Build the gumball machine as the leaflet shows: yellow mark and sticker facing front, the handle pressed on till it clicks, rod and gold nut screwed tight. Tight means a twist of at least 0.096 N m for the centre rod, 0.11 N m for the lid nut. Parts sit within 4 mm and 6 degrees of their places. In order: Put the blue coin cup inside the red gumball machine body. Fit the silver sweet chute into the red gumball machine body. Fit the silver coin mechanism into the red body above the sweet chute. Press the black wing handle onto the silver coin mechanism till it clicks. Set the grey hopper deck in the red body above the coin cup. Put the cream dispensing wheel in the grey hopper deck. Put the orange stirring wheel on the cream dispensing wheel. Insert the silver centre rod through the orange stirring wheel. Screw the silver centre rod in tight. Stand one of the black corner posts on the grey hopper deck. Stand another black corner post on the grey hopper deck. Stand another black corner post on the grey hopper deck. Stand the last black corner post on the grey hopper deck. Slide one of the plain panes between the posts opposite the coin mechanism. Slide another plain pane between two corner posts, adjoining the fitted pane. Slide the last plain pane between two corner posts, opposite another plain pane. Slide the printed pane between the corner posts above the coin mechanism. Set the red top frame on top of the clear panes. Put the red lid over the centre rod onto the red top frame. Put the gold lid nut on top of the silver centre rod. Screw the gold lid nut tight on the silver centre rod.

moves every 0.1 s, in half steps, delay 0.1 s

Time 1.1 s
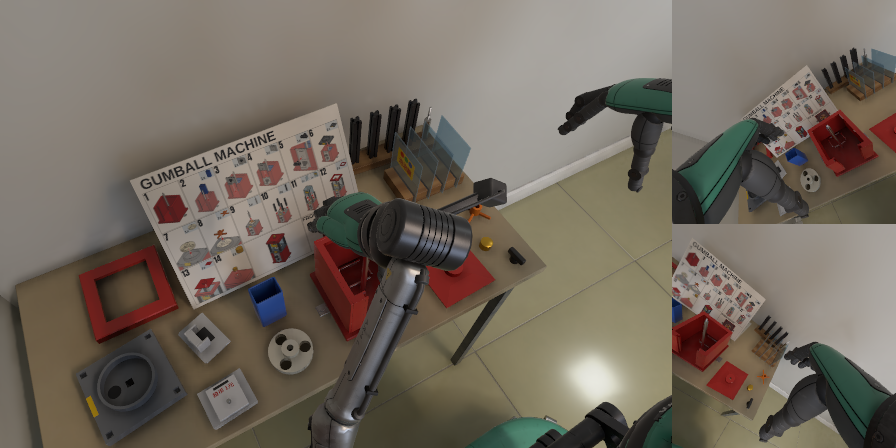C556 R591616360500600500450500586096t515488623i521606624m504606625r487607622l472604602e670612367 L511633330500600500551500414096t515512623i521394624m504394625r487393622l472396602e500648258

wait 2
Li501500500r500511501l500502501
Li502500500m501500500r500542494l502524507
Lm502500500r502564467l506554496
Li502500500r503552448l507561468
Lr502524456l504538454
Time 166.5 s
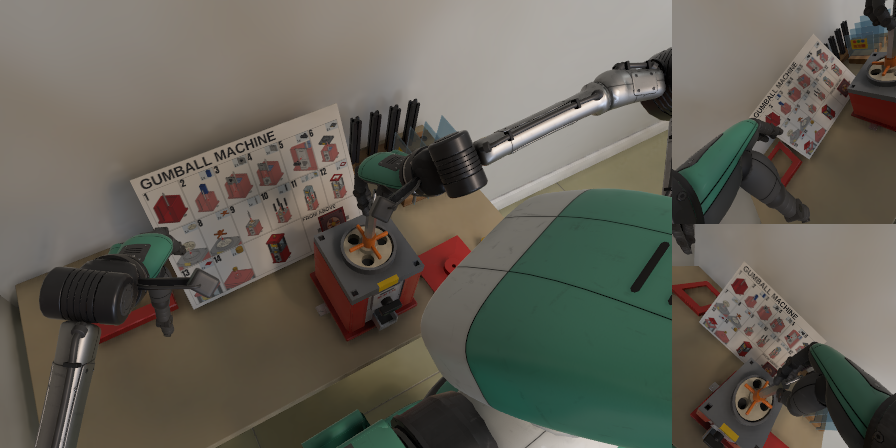C556 R517653363497600501436497577004t511538623i523552624m506563625r490540557l479541552e615596373 L445650326500600501510501400096t515516621i521392623m504390623r487389619l472392600e443632224

R503498503499502499500r500501499l500501499
R503498503499516499500
R501496504500532500500
R503496506500552500500t511520492m499484493r500502499
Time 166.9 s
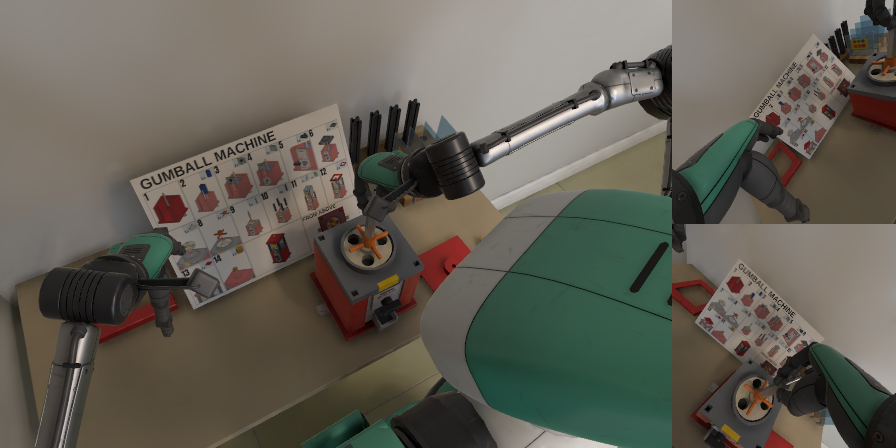C556 R517652363497600501442498581004t511538623i523552624m506563626r490541556l478542551e614595373 L445650326500600501510501400096t515516621i521392623m504390623r487389619l472392600e443632224

R503494506499568499500
R503494509499566499500t513520492i499494498e439468478
R503494509499556499500
R504500501500484500500t516521491i499498499
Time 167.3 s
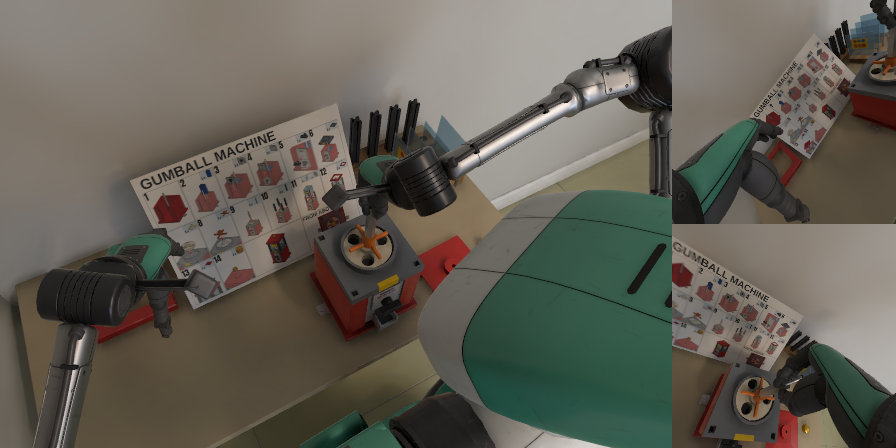C556 R517653363498600501480499598002t508538623i523548623m505562625r490543556l478542551e603590370 L444650326501600501510501400096t515516621i521392623m504390623r487389619l472392600e443632224

hold
Rt509521491i499498499m501483492
Rt505519492i498495498
hold
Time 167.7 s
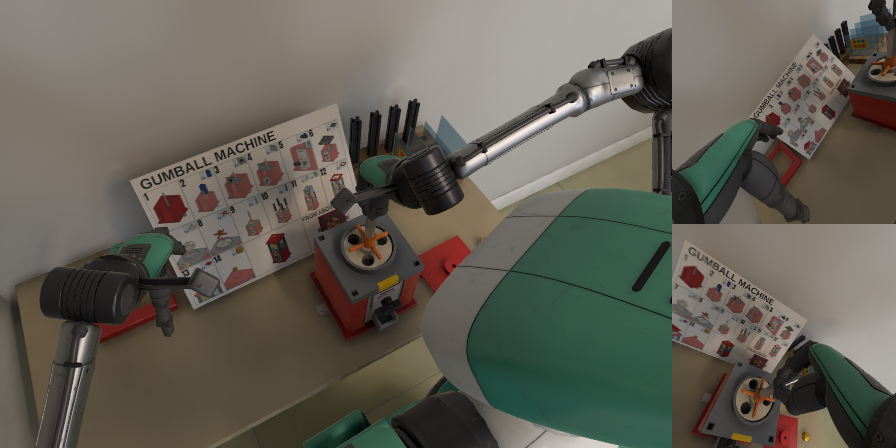C556 R517653362497600501469498595001t517540623i523549624m506562625r490543556l478542551e605591370 L445650326500600501510501400096t515516621i521392623m504390623r487389619l472392600e443632224

R506498503t503512496i499497499m499489496
R510496507497496497500t501502499i500500499m499498499
R513494510497490494500t500499500i500501500m499501500
R513496510499488496500i500502500m500502500
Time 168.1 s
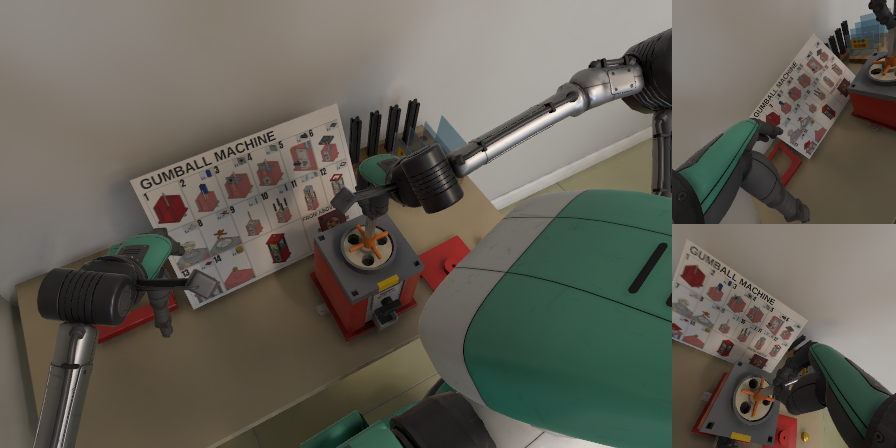C556 R517652363498600500467499594002t517538623i524549623m505563626r490543556l478542551e605591371 L444650326501600501510501400096t515516621i521392623m504390623r487389619l472392600e443632224

R513496510499486499500t500499500i500503500m500502500
R511496509500480500500t500498500i500503500m500502500
R510498510500468500500t499492500i500513501m500506499r500498502l500499502
R510498510500452500500t499491501i500514501m501505500r500499504
